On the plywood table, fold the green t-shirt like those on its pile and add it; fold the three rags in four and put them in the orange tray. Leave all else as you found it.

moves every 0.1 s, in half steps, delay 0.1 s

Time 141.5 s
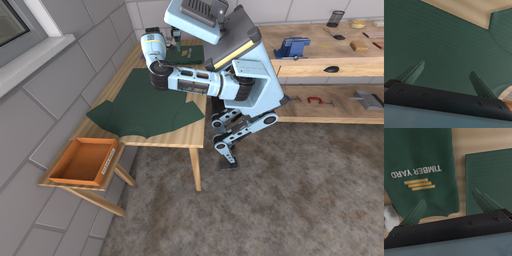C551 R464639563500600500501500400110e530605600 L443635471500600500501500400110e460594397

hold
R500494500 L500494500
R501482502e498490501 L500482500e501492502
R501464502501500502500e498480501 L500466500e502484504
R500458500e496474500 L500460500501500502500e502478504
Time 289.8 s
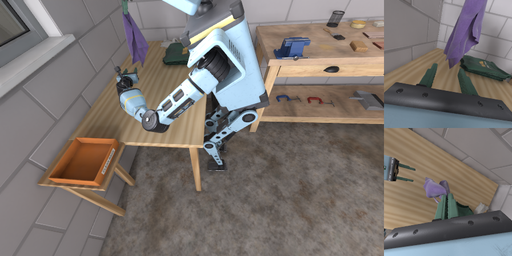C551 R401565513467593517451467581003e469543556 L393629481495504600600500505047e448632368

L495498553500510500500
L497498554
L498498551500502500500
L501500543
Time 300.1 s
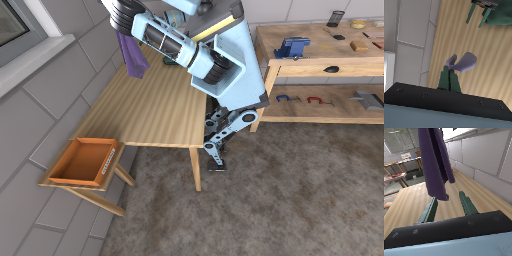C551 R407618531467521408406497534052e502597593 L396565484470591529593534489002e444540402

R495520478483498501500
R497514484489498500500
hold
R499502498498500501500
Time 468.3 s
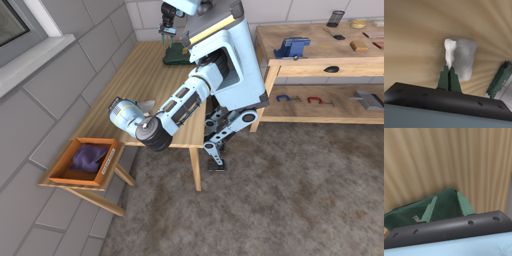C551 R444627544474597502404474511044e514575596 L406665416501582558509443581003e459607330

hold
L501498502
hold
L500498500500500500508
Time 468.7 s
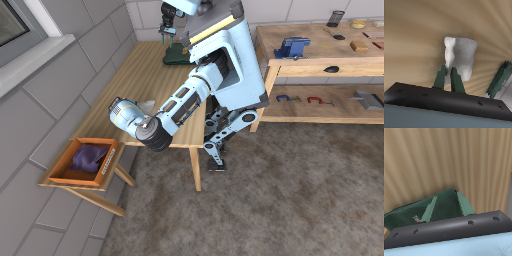C551 R444627544474597502404474511044e514575596 L406665416501582558509443581014e459607330

hold
L498498496500500500495
L497496484
L496490467498500501505
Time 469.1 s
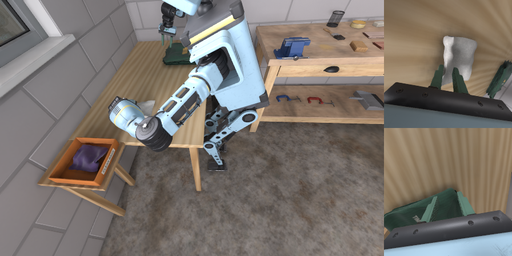C551 R444627544474597502404474511044e514575596 L406665416501582558509443581022e459607330

L493474455489500500500
L488456453481500502510
L483448457474500505500
L481448462471500508500
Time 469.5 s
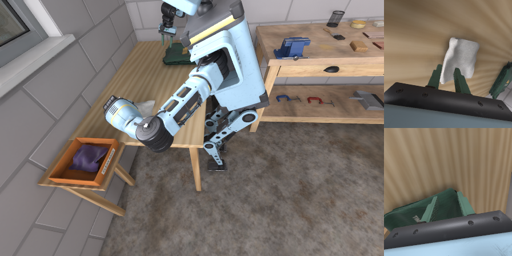C551 R444626544474597502404474511044e514575596 L404659407500586552510449585030e460603327

L477446467469498509500
L475446472470498511500e482460508
L472450475470498511500e478464514
L471454474470498511504
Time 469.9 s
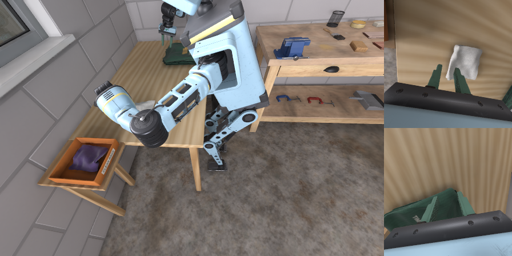C551 R444627544474597502404474511044e514575596 L400648400494595532512469594030e458595328

L468462472470498511500
L466470471472498510500
L462480464475500509500
L458486455481500511500
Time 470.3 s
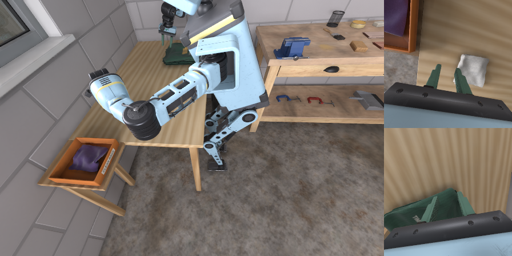C551 R444627544474597502404474511044e514575596 L393639394485598510512491599034e453590332

L452492447487498510500
L450496441493498510503
L452498440497500508500
L452498440497500508500
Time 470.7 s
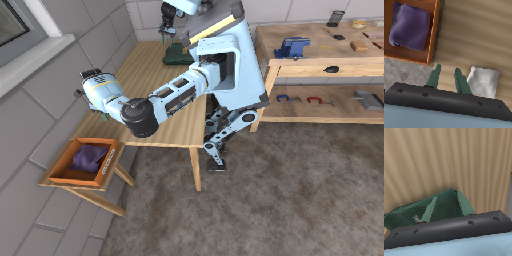C551 R444627544474597502404474511044e514575596 L383637383479598500511502599037e452588332

L458498449499500507500
L465500456499500507500
L474500466
L481500476499500503500
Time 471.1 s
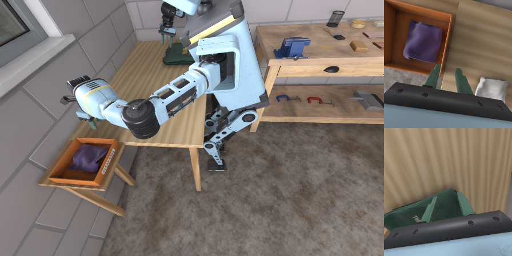C551 R444627544474597502404474511044e514575596 L374637371474596499511504599037e453589331

L491500489
hold
L500500500
hold
L497500499
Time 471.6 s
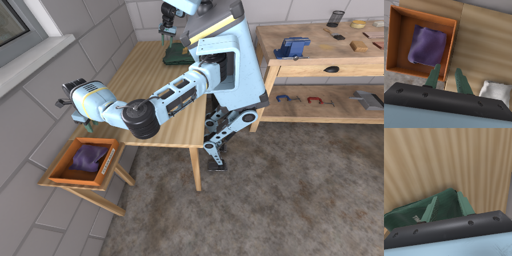C551 R444627544474597502404474511044e514575596 L371637368473596499511505599037e453589331

L490504491499500498500
L480512480498500496503
L472524471499500492500
L467532464498500490500
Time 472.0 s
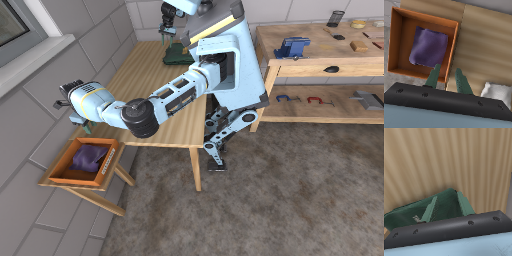C551 R444627544474597502404474511044e514575596 L369638366474597498511505599037e452589333

L468542468498500490500
L475550474498500490500
L484552483
L491546489
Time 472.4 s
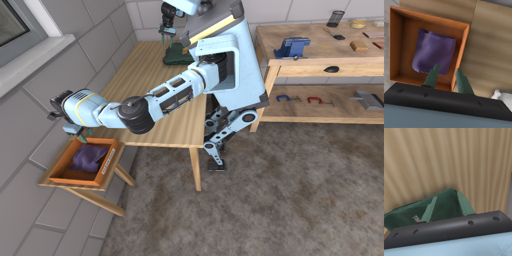C551 R444627544474597502404474511044e514575596 L363646360482598497512505599040e447592339

L496536495
L499524498e498502501
L500512500
hold
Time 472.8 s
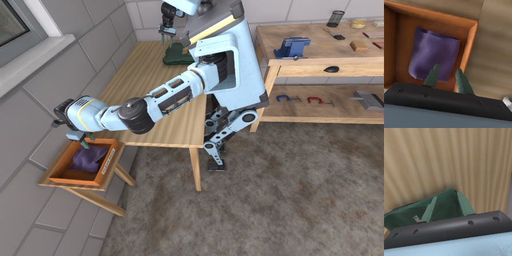C551 R444627544474597502404474511044e514575596 L361655358482598497512505599040e446595341

hold
hold
L498510501499500498503
L496518502500500496505
L496528502499500494500
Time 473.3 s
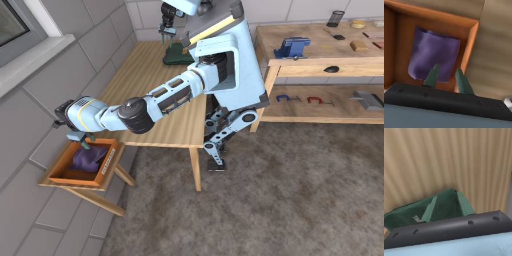C551 R444626544474597502404474511044e514575596 L361655358482598496512506599042e445595342

L495532502499500494500
L496536500498500495500
L496536500496500495500
L497532499495500498500
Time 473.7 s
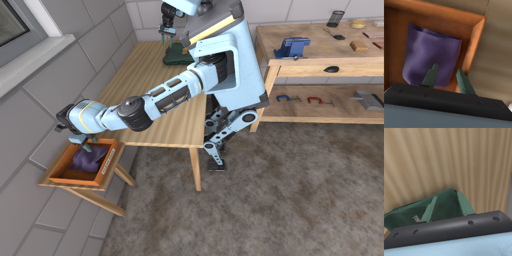C551 R444627544474597502404474511044e514575596 L360662358487599496512506599045e442597347

L499528498495500498500
L501522497
L499514498
L499510498
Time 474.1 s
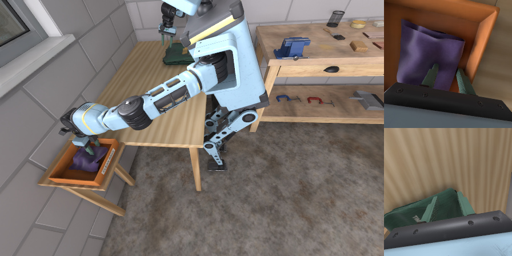C551 R444627544474597502404474511044e514575596 L360668358489599493512508599044e441600350

hold
hold
L499508494498500501494
L499508492498500501488
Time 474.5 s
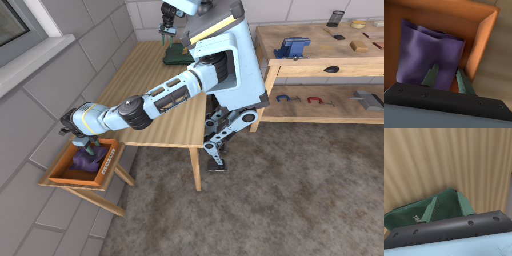C551 R444627544474597502404474511044e514575596 L360668358489599494512508599045e441600350

L500508489
L500506491497500499492
L500506489
L499506492498500501494
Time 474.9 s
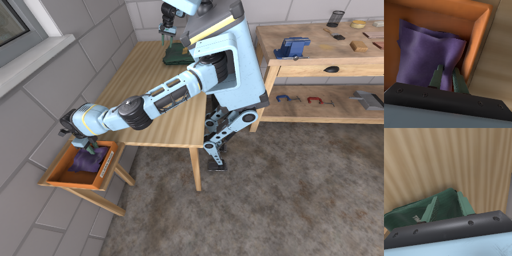C551 R444627544474597502404474511044e514575596 L360668357489599493512508599025e441600350

L498506490
L500506491500500500494
L500508489
L500508491500498500493
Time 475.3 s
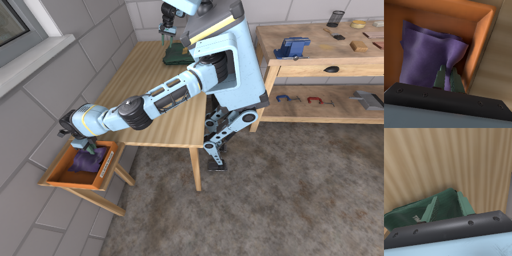C551 R444627544474597502404474511044e514575596 L359668355488599493512509599013e441600350

L500508489500498500493
L499508487
hold
hold
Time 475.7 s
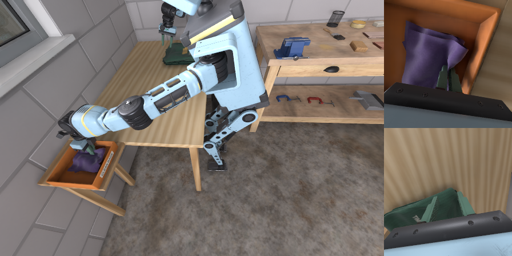C551 R444627544474597502404474511044e514575596 L359668354488599493511509599006e441600350

L502508495499500498490
hold
L500508496500500500500
hold
L500506496
